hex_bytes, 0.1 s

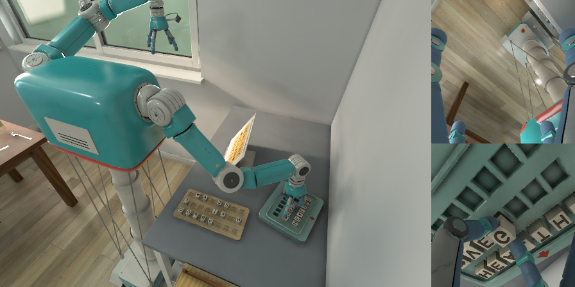R 338 838 584, 10 99 -10, 78 -14 -61, 20, tips 0 -16 123, 93 0 112, 0 16 123, -94 0 110. L -245 326 1072, 0 100 0, 92 0 -39, 126, tips 0 73 123, 73 0 123, 0 -73 123, -73 0 123. Base. Camera 894, 0 65 76, 100 0 0

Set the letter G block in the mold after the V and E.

7F87FD82F8287FE800F5C800800800800800800800800800800800800800800800800800800000800800800800800800800800800800800800800800800
